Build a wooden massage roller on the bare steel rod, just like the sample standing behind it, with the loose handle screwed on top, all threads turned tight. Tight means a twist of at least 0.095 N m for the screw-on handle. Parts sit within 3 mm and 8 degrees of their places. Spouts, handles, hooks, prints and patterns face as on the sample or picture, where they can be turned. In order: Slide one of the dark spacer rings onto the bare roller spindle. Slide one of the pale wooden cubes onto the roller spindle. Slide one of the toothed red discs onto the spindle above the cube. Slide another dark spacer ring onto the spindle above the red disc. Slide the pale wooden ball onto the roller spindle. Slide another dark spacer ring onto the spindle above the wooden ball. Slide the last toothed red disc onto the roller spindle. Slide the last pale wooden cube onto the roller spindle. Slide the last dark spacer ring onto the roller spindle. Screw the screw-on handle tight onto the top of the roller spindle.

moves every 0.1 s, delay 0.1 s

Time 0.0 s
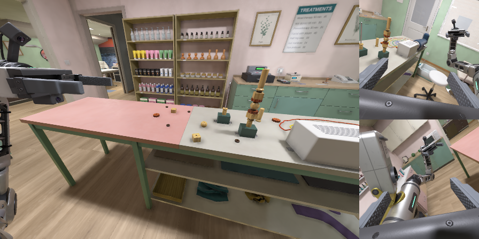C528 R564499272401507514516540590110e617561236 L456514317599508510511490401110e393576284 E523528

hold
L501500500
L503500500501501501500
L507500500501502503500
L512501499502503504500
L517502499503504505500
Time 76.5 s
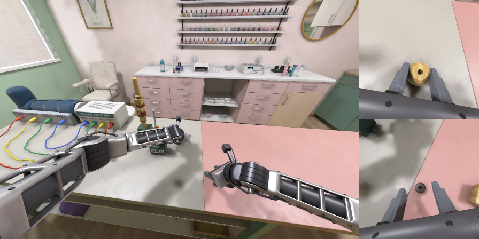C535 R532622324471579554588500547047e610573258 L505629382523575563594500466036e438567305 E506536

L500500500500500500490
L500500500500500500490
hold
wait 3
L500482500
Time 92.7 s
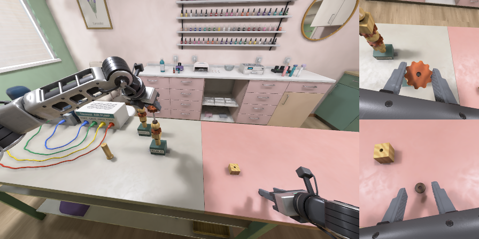C535 R582622304495579561600500507046e629544225 L471565362522579558594500465046e399542297 E506536

L500524500
L500530500
L500527500
L500521500
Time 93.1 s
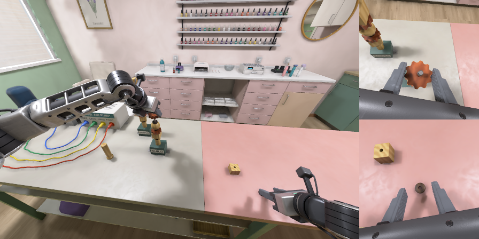C535 R582622304495579561600500507046e629544225 L471574362522579558594500465046e398546296 E506536

L500513500500500500519
L500506500
hold
L500500500
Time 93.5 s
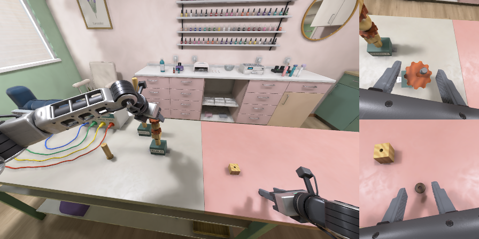C535 R582622304495579561600500507046e629544225 L471579362522579558594500465065e398549295 E506536

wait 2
L494495484
L491491468500501500500
L504496460500506500500
L522505461500513500500
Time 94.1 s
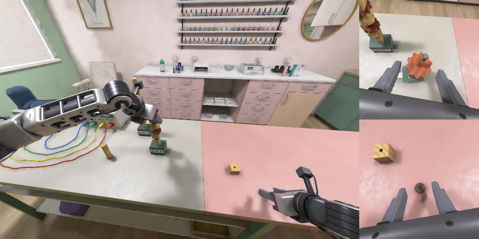C536 R582622304495579561600500507046e628544225 L469577356522579558594500465065e394548292 E506536

L536513466500517500500
L543516470501518499500e513508509
L546517472501519499500
R500500500 L546517474500520499500
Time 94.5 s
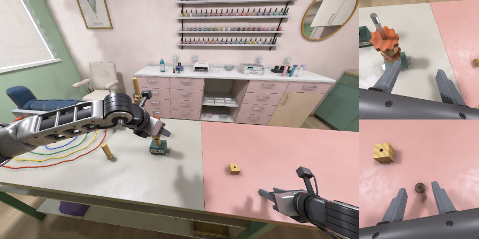C535 R582622304495579561600500507046e629544225 L483581341534578552584500445065e396550292 E506536

L546518476500520499500
L546517480501519499500
L547518484500519499500
L547517488500519498500
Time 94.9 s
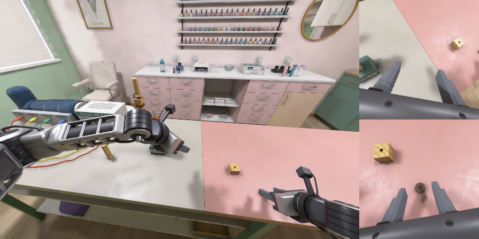C535 R582622304496579561600500507046e629544225 L503589331549577541564500423065e405556298 E506536

L547517492500519498500e531507513
L547517496501519499497
L547517500501519499500
L547517503501519499500
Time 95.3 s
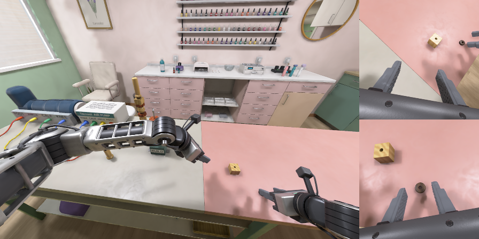C535 R582622304495579561600500507046e629544225 L523596327560576525540499408062e419560304 E506536

L547517506501519499500
L547517507501519499500
L547519508501518499500
L545524507500516499500
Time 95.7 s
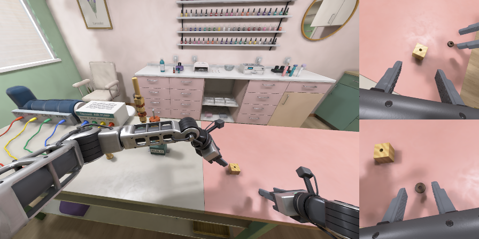C535 R582622304496579561600500507046e629544225 L544604329565575508512500401062e438562307 E506536

L534528504500511499500
L521529501
L509518501
L502507501500500500500
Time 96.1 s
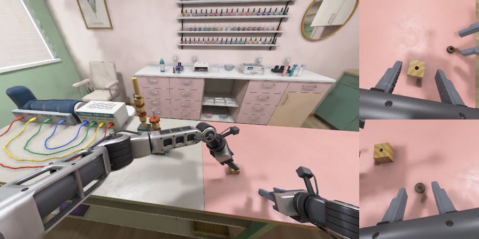C535 R582622304496579561600500507046e628544225 L559615331567575497495500400062e456566304 E506536

hold
hold
L505514500500501500500
L510527500
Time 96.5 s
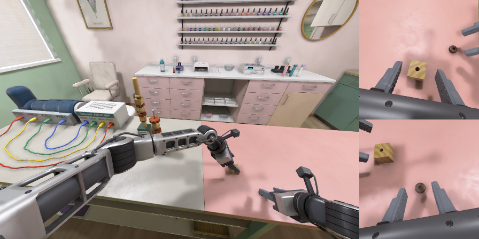C535 R582622304495579561600500507046e629544225 L560617331567575497495500400062e457567304 E506536

L510528499500501500500
L506520499
L503510500
hold
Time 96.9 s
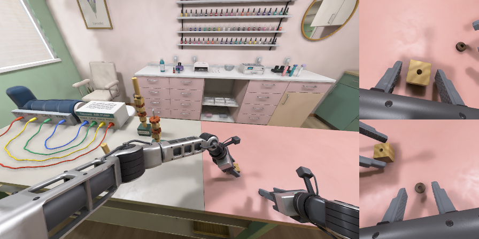C535 R582622304495579561600500507046e629544225 L563627331567575496493500400062e464571300 E506536

L500500500
L500500500500500500460
L500500500500500500460
L500500500500500500460
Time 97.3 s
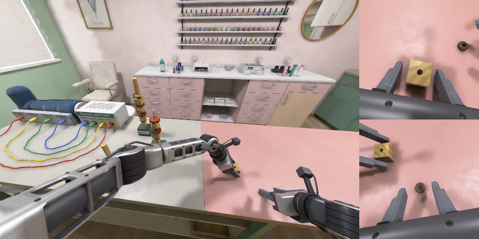C535 R582622304495579561600500507046e629544225 L563628331567575496494500400044e465572299 E506536

L500500499500500500490
L500500500500500500490
L500500500500500500490
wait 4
L499483500
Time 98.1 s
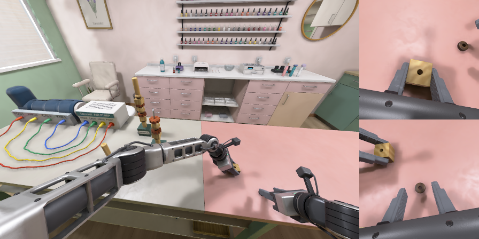C535 R582622304495579561600500507046e629544225 L563628331567575496494500400038e465572299 E506536

L496466501500498500500
L484460504500492500500
L473463505500486500500
L466468506500483499500
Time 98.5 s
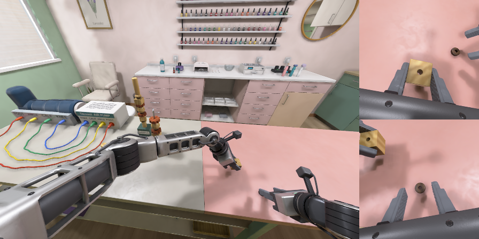C535 R582622304495579561600500507046e628544225 L560617331567575500499500400038e458567304 E506536

L465472506500482499500
L464475506499482500500
L465475506499482500500
L465476506499481500500
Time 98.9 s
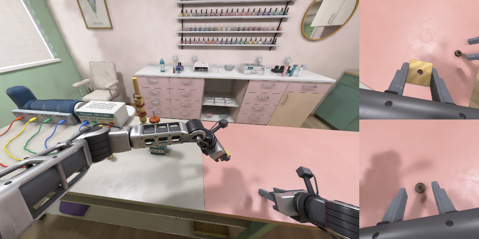C535 R582622304495579561600500507046e629544225 L545604334565574517525501403038e439561308 E506536

L466476507500481500500
L466476507500481500500
L465477506500482500500
L465477506500482500500
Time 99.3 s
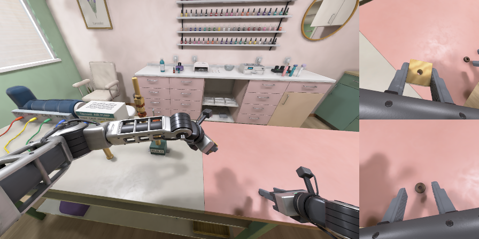C535 R582622304495579561600500507046e629544225 L530594337558574534551501414038e427558307 E506536

L465477506499481500500
L465477506499481500500
L465476506500482501500
L465476505500482501500
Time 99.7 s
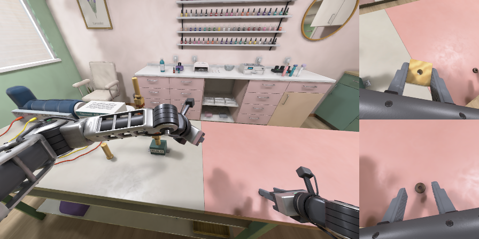C535 R582622304495579561600500507046e629544225 L515584339547574549572500431038e418554305 E506536

L465477505500481500500
L464477505500481500500
L463476505500482500500e485484496
L462475505500482500500
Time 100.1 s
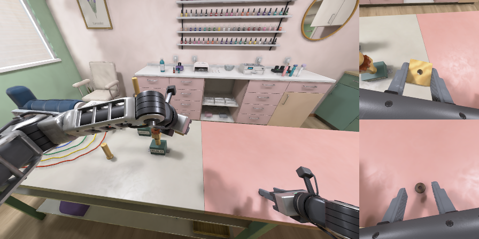C535 R582622304495579561600500507046e629544225 L499573341531574560589500454038e412550304 E506536

L461475506499481500500
L459476508499482501500
L457477512500484501500
L462486517500490500500
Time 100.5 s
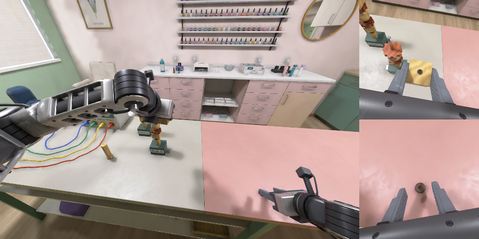C535 R582622304495579561600500507046e628544225 L482563344514574565598500479038e406543301 E506536

L471494520500496500500
L484499514
hold
hold
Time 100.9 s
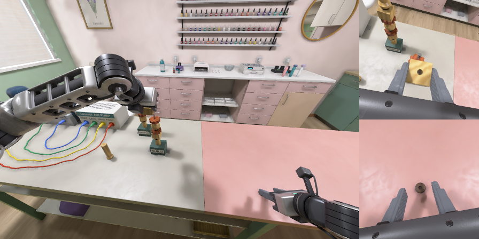C536 R582622304495579561600500507046e629544225 L469559351508574566599500488038e399541297 E506536

hold
hold
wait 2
L501501499
hold
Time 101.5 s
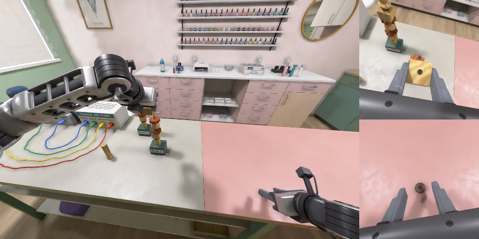C535 R582622304495579561600500507046e629544225 L469559351508574566599500488038e399541297 E506536

hold
hold
L501501512
L502502523
L503502527
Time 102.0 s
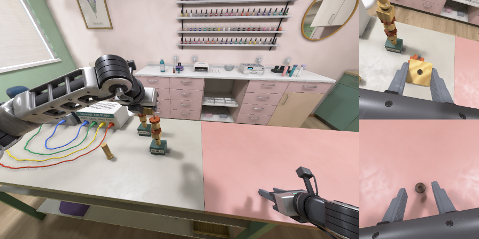C535 R582622304495579561600500507046e629544225 L470559352508574566599500488038e400542298 E506536

L503502524
L502503514
L501505505
L500506501
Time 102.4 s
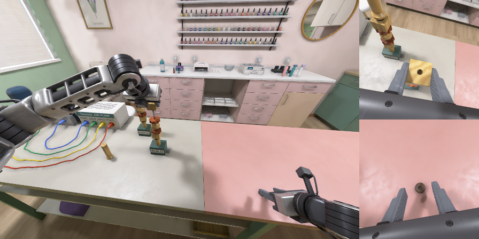C536 R582622304495579561600500507046e628544225 L471561362508575566599500488038e403542300 E506536

L500506500
hold
hold
hold
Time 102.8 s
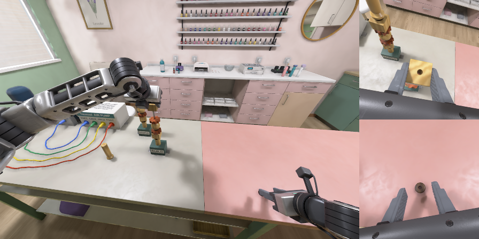C535 R582622304495579561600500507046e628544225 L471561362508573567599500488038e403543300 E506536

L499502499
L499498498
L499499499
L500502500
L500504500
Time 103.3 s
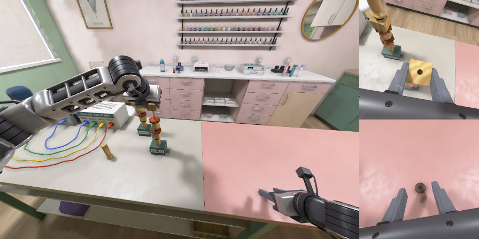C535 R582622304495579561600500507046e629544225 L471561362508574566599500488038e403543300 E506536

L500505499
hold
L500506500
hold
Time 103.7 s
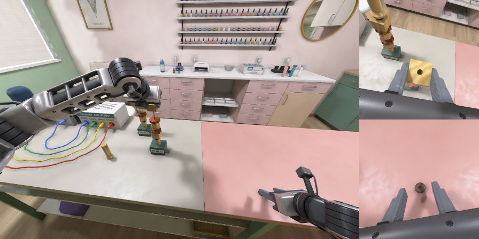C535 R582622304495579561600500507046e628544225 L471561362508573567599500488038e403543300 E506536

hold
L500501501
L500498502
L500499503
L500501501
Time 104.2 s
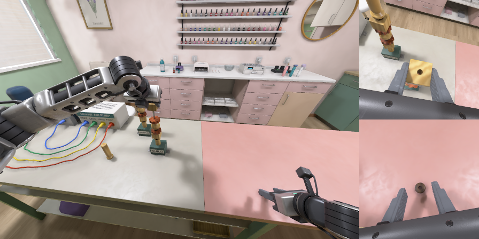C536 R582622304495579561600500507046e629544225 L471561362508574566599500488038e403543300 E506536

L500504500
L500505500
hold
hold
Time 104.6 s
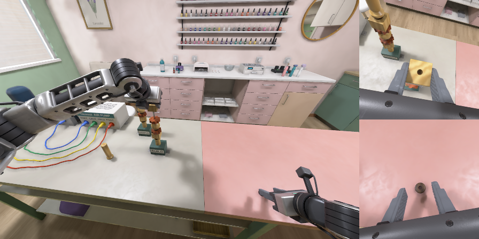C536 R582622304495579561600500507046e629544225 L471563362508574566599500488038e403543300 E506536

hold
R499510507 L500515500
R498520512e496527505 L500529500e496509495
R498521511e494531500 L500531499
R500518506e494525496 L499538499
